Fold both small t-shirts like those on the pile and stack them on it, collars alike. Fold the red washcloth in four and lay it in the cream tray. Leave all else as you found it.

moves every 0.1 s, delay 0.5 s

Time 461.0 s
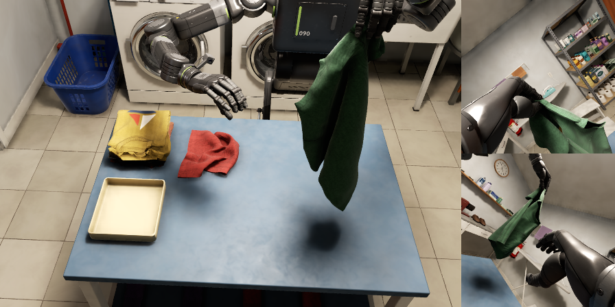C547 R510686461558557443541418460062t515508624i521586626m504585625r488586622l472588609e450697568 L569611433483582445524557578000t516450623i523444627m503451626r487452622l472452609e635638508

hold
hold
hold
hold
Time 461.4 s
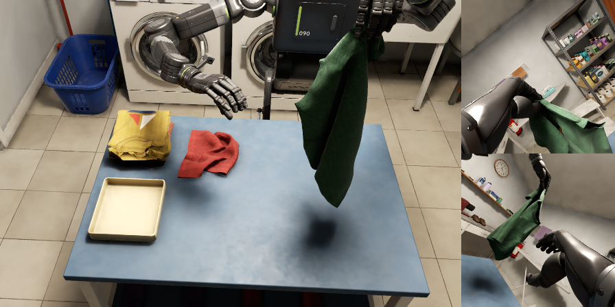C547 R510686461558557443541418460062t515508624i521586626m504585625r488586622l472588609e450697568 L569611433483582445524557578000t516450623i523444627m503451626r487452622l472452609e635638508

hold
hold
hold
hold
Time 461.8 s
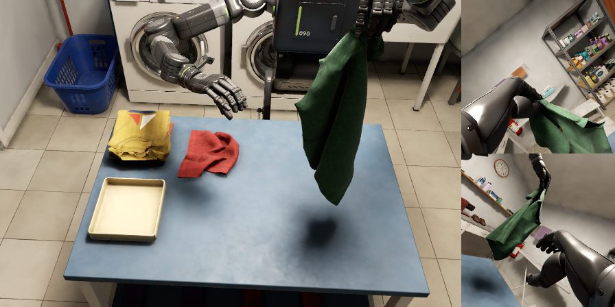C547 R510686461558557443541418460062t515508624i521586626m504585625r488586622l472588609e450697568 L569611433483582445524557578000t516450623i523444627m503451626r487452622l472452609e635638508

hold
hold
hold
hold
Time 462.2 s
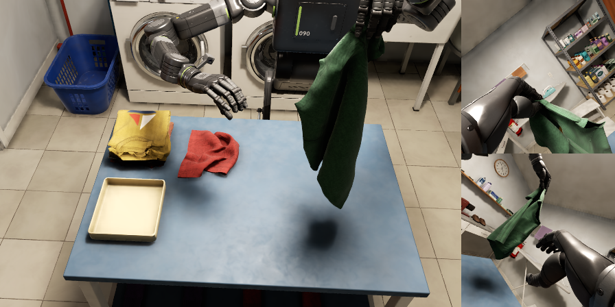C547 R510686461558557443541418460062t515508624i521586626m504585625r488586622l472588609e450697568 L569611433483582445524557578000t516450623i523444627m503451626r487452622l472452609e635638508

hold
hold
hold
hold
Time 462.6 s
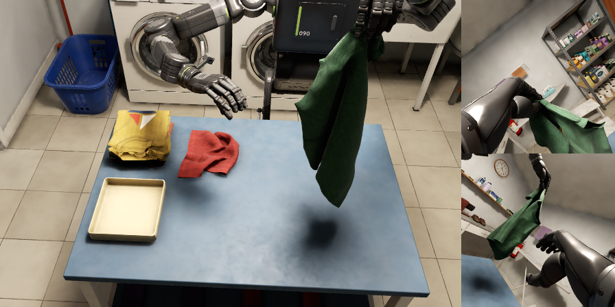C547 R510686461558557443541418460062t515508624i521586626m504585625r488586622l472588609e450697568 L569611433483582445524557578000t516450623i523444627m503451626r487452622l472452609e635638508

hold
hold
hold
R502497499502500499500t500503500m500499500r500499500
R504496496505500498500t500504500i500496499m500496500r500496500l500496500
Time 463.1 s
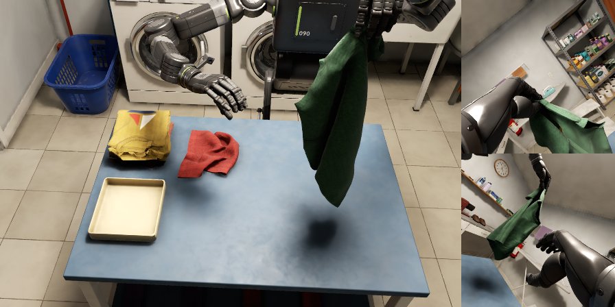C547 R510686461558557443541418460062t515508624i521586626m504585625r488586622l472588609e450697568 L569611433483582445524557578000t516450623i523444627m503451626r487452622l472452609e635638508

R506494491508500497500
R508492488510500495500t500501500i501500500m499500500
R509491484513499494500t500507500i500498500m500499500
R510490482515499493500t500501500i500499500m500500501
R511490481517500492500t500505500i500496500m500498500
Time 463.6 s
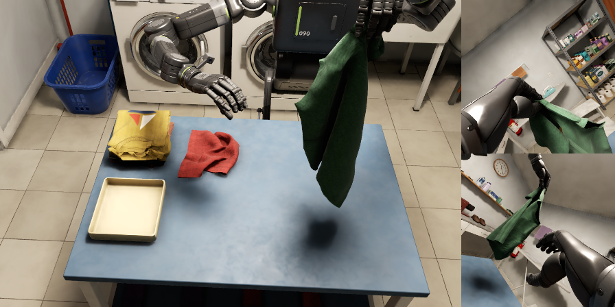C547 R510686460559558444540419458059t515510624i521585625m504584625r488585622l472587610e450697567 L569611433483582445524557578000t516450623i523444627m503451626r487452622l472452609e635638508

R512491482517500492500t500497500i500500501m500499500
R513492483517500492500
R513492483516499492500t500497500i500501500
R512493483516500492500
